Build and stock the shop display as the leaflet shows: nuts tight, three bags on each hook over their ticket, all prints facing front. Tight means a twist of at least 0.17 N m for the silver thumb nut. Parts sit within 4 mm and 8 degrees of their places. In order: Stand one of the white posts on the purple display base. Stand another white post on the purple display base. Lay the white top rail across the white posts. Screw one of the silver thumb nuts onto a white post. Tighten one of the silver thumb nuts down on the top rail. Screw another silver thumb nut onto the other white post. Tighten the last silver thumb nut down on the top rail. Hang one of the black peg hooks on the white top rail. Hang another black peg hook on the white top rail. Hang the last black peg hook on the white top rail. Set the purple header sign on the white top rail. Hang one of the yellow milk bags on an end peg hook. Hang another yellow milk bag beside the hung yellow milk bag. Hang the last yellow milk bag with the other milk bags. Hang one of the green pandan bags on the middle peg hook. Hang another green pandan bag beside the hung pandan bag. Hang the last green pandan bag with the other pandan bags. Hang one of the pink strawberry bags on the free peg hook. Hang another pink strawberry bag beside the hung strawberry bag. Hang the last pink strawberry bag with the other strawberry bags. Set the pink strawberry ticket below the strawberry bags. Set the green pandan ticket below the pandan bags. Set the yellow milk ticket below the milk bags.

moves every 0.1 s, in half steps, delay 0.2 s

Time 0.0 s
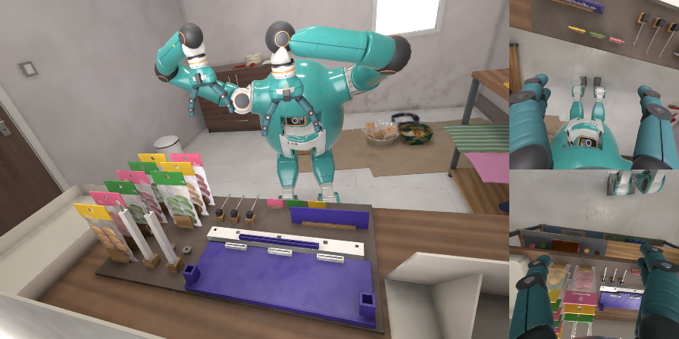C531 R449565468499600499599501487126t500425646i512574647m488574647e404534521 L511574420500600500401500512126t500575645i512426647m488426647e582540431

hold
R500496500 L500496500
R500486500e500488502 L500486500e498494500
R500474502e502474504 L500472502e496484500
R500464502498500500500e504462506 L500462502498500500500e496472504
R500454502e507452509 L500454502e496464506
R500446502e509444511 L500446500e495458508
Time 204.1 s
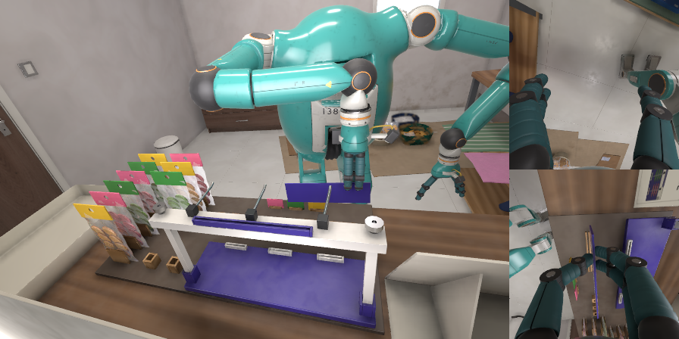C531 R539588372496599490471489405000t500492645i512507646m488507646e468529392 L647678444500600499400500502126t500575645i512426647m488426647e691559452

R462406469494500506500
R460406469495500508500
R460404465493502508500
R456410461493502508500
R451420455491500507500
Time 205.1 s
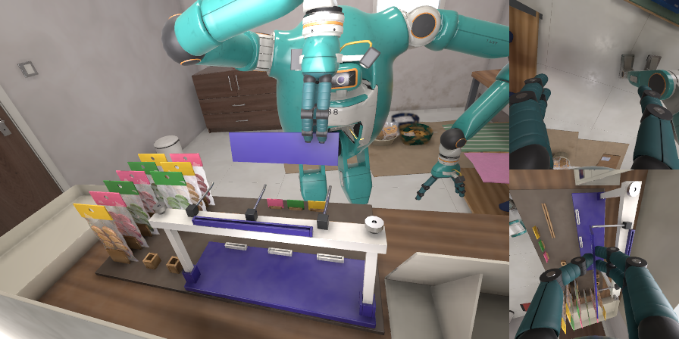C531 R513546347483596477471472408000t500492645i512507646m488507646e461507398 L647678444500600499400500502126t500575645i512426647m488426647e691559452

R454512443494500506500
R467516454494500504500
R477528460
R482526465498500502500
R486522471
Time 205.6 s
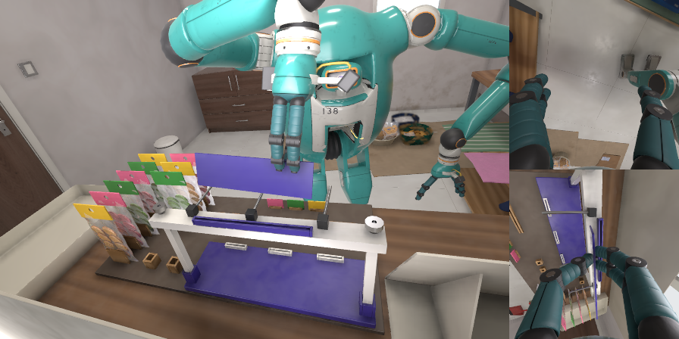C531 R502550332479594472473467410000t500492645i512507646m488507646e460509398 L647678445500600500400500502126t500575645i512426647m488426647e691559452

R491518479
R495510490
hold
hold
hold
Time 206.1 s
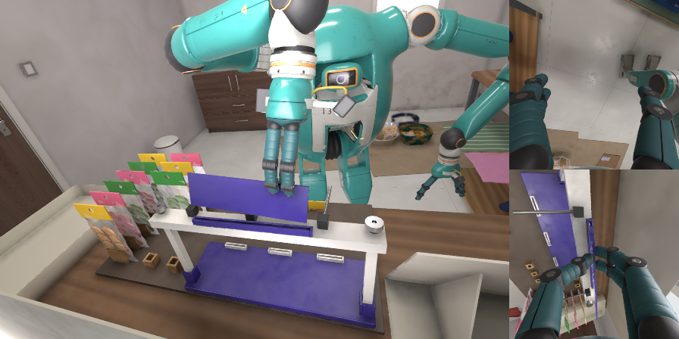C531 R500554327479593472473466410000t500492645i512507646m488507646e461511397 L647678444500600499400500502126t500575645i512426647m488426647e691559452

R500502500498500500500
R500506500496500500500
R500508500494500500500
R498506500494500502500
R498506500496500502500
R500508498
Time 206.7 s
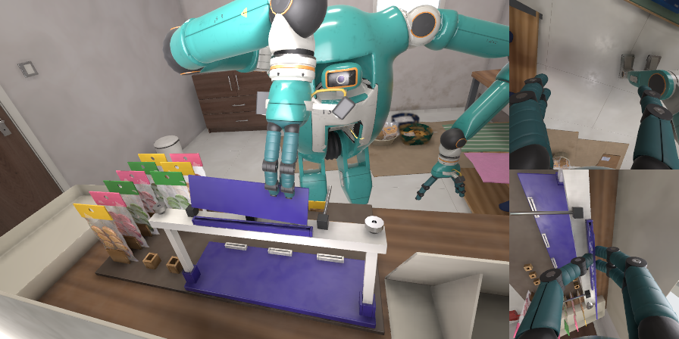C531 R500555327479592468473463411000t500492645i512507646m488507646e460512398 L647678444500600499400500502126t500575645i512426647m488426647e691559452

R500508498
R500504502
R500502504
R500502502502500498500
R500502498504500496500
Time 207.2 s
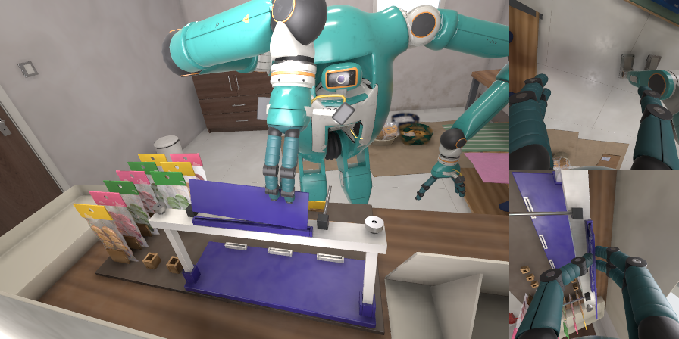C531 R500556327478592467473462411000t500492645i512507646m488507646e459513398 L647678444500600499400500502126t500575645i512426647m488426647e691559452

R502500494508500497500
R503500492510500497500
R501500492510500495500
R499500492510500495500
R499500492510500497500
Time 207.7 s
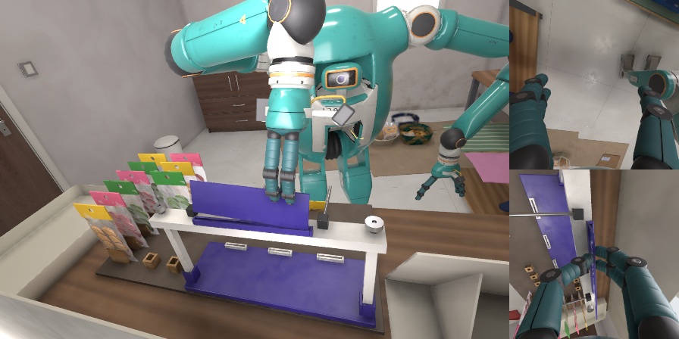C531 R500557326481595473472469409000t500492645i512507646m488507646e462513396 L647678444500600499400500502126t500575645i512426647m488426647e691559452

R501502492510500497500
R501502492510500497500
R500502494510500497500
R498502496508500495500
R496502496506500494500
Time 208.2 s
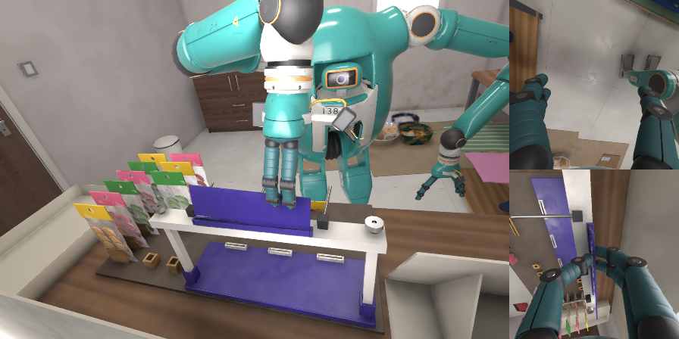C531 R500557324485597483471479407000t500492645i512507646m488507646e467514394 L647678444500600499400500502126t500575645i512426647m488426647e691559452

R496504496504500494500
R496504496504500494500
R496504498
R496504500502500496500
R496502500502500494500
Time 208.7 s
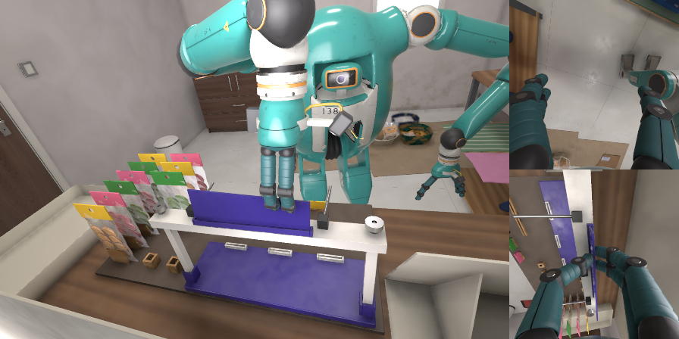C531 R499558323490599489470486406000t500492645i512507646m488507646e468515393 L647678444500600499400500502126t500575645i512426647m488426647e691559452

R496502498502500494500
R496504500
hold
R498502500
hold
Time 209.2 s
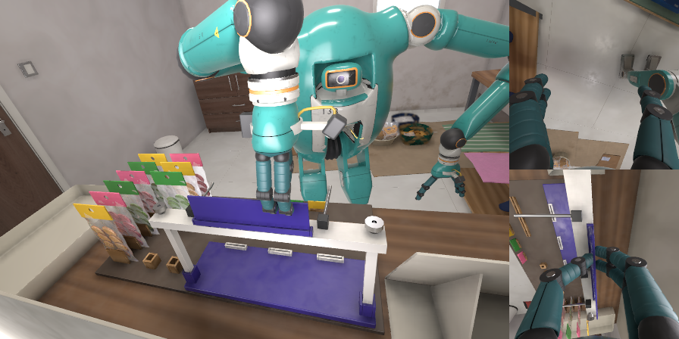C531 R498559323494599490470489405000t500492645i512507646m488507646e467516393 L647678444500600499400500502126t500575645i512426647m488426647e691559452

hold
hold
Rt500505498i500496498m500495498
R500500500t500499500i500499500m500499500
Rt500498500i500502500m500502500
Rt500498500i500503500m500503500
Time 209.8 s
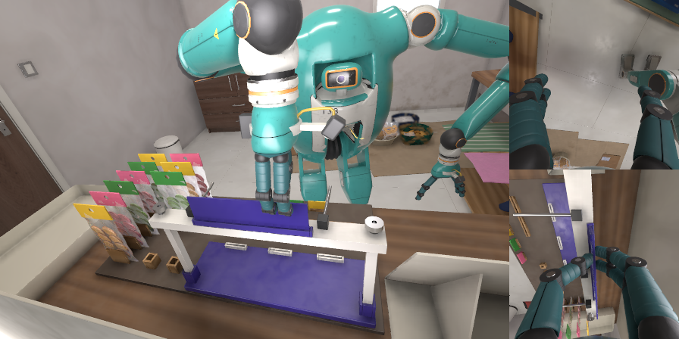C531 R498559323494599490470489405000t500491645i512507646m488507646e467516393 L647678444500600499400500502126t500575645i512426647m488426647e691559452

Rt500497500i500504500m500504500
Rt500497500i500504500m500504500
Ri500504500m500504500
Rt500498500m500503500
Rt500498500
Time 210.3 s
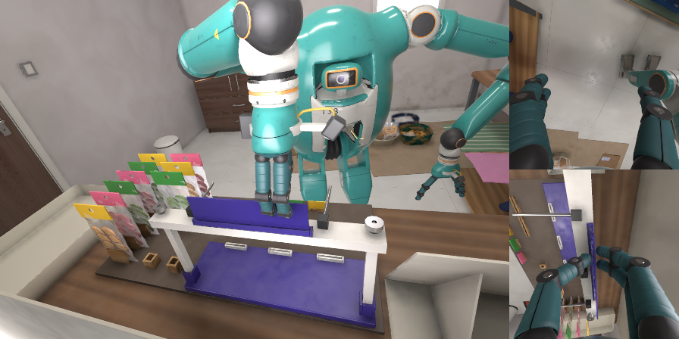C531 R498559323493599490470489405008t500487645i512512646m488512646e467516393 L647678444500600499400500502126t500575645i512426647m488426647e691559452

hold
Ri500501500m500501500
hold
hold
hold
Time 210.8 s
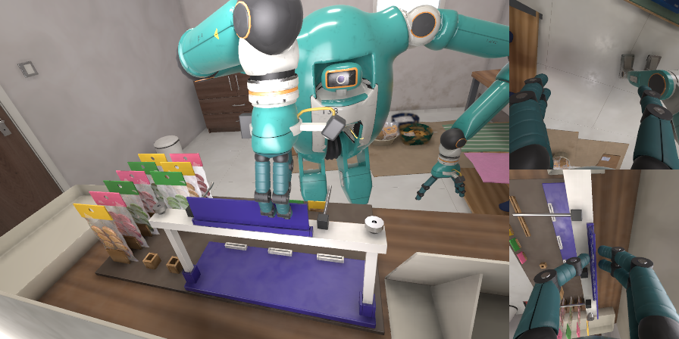C531 R498559323493599490470489405011t500485645i512514646m488514646e467516393 L647678444500600499400500502126t500575645i512426647m488426647e691559452

hold
R500482500
R498464502500500498500t500498500i500501500m500501500
R491462513
R476476530e463482520
R459492551
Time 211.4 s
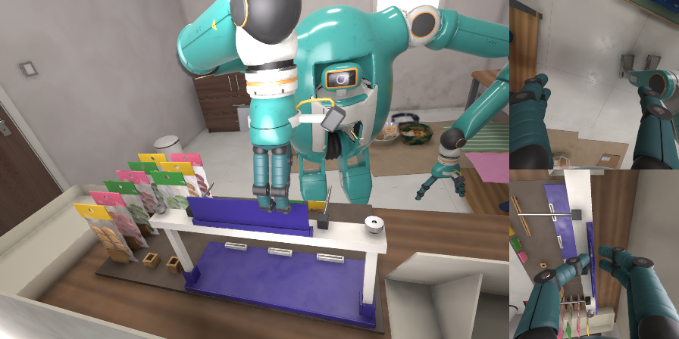C531 R498554324494599490470489405013t500484645i512514646m488515646e466513394 L647678444500600499400500502126t500575645i512426647m488426647e691559452

R441504570
R433512580502498498500
R432514584
R432514586502500498500
R430512586
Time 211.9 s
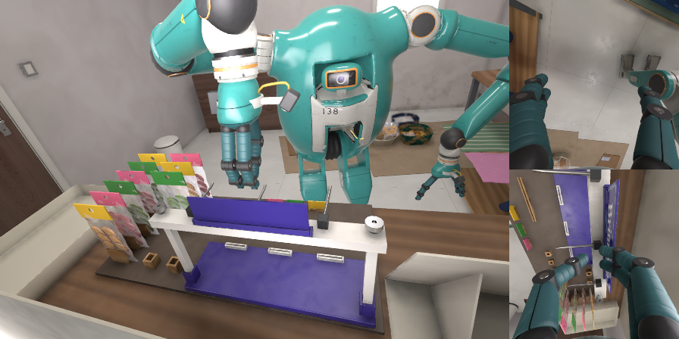C531 R484554340494599490471489405015t500483645i512515646m488515646e444513408 L647678444500600499400500502126t500575645i512426647m488426647e691559452

R430512586502500498500
R430514586e440488596
R430514586502500498500e449480601
R430512586
R430510586502500498500
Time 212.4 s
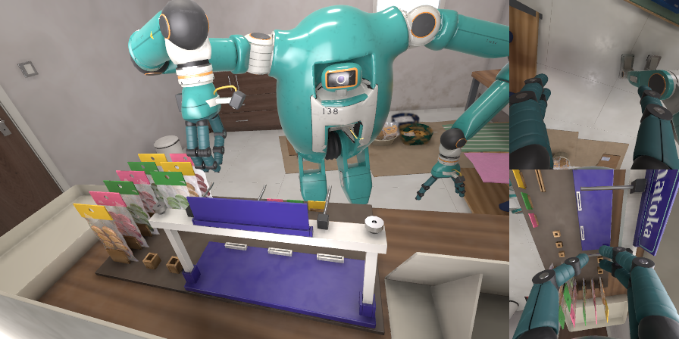C531 R465558363495599490471489405015t500483645i512515646m488515646e426511433 L647678445500600499400500502126t500575645i512426647m488426647e691559452

R430512586
R430514584500500498500
R430512586
R430512586502500498500
R430512586
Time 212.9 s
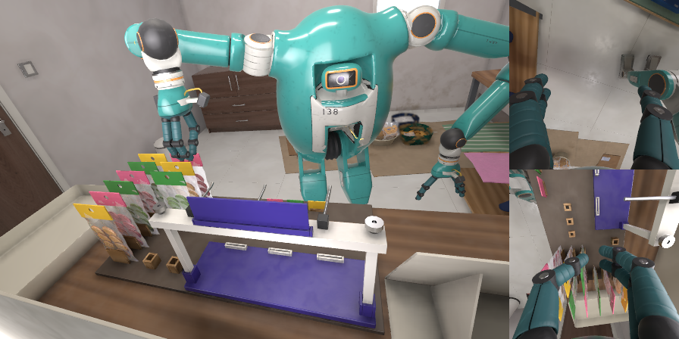C531 R448561384496599490470489405015t500483645i512515646m488515646e420505458 L647678444500600499400500502126t500575645i512426647m488426647e691559452

R430514584
R433516580e524480586
R440528564
R451536543500498500500
R464536524
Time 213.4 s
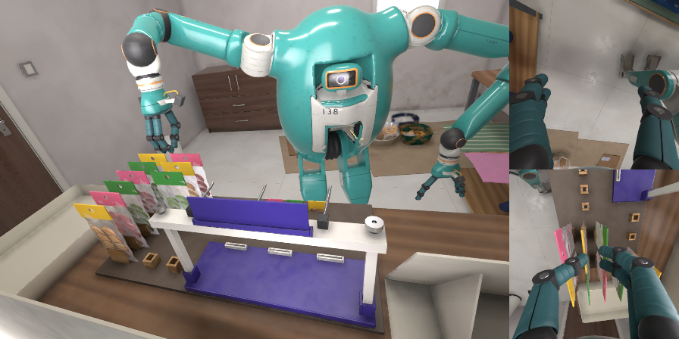C531 R427566408497600491470490405015t500483645i512515646m488515646e426496488 L647678444500600499400500502126t500575645i512426647m488426647e691559452

R479528511
R492514503
R498504500
hold
hold
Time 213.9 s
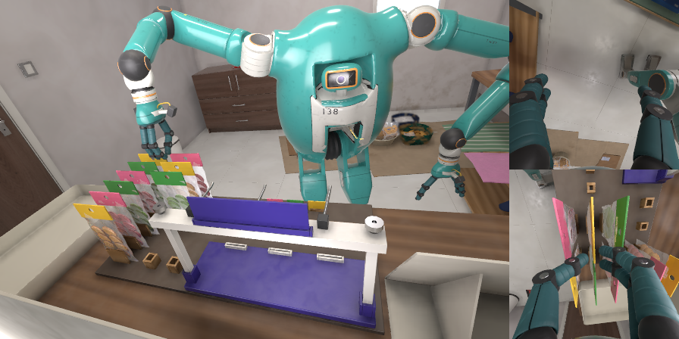C531 R421573412498600491471490405015t500483645i512515646m488515646e427496490 L647678444500600499400500502126t500575645i512426647m488426647e691559452

R500510500
R502522500502500500500
R502528498
R502528498502502500500t500503500i500497500m500497500
R500520498t500504500i500496500m500496500
R500512500m500496500
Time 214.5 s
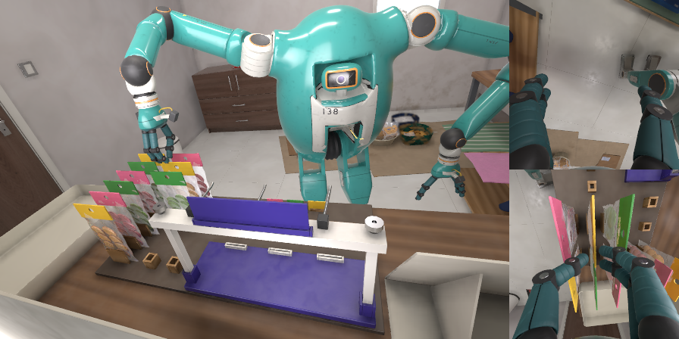C531 R421577412497600492471491405015t500483645i512515646m488515646e426496487 L647678444500600499400500502126t500575645i512426647m488426647e691559452

R500506500t500504500i500496500m500496500
Rt500504500i500496500m500496500
Ri500496500m500496500
Rt500504500i500496500m500496500
Rt500504500i500496500m500495500
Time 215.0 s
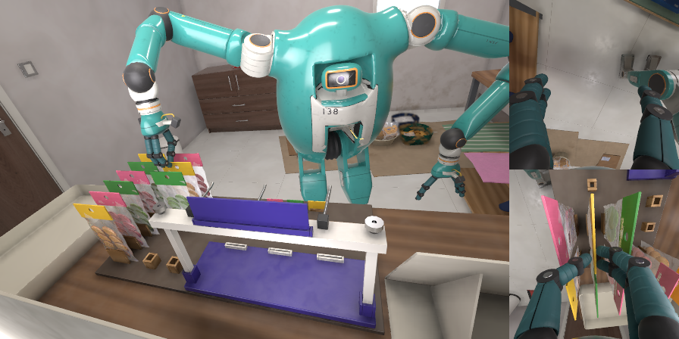C531 R421580412497600492470492405004t500488645i512510646m488510646e425496486 L647678444500600499400500502126t500575645i512426647m488426647e691559452

Rt500500499i500499500m500499500
R500498500t500504498i500497498m500497498
R500484500t500508496i500494497m500494497
R500464500t500510495i500493496m500493496
R500444500
R502432500t500509496i500493497m500493497
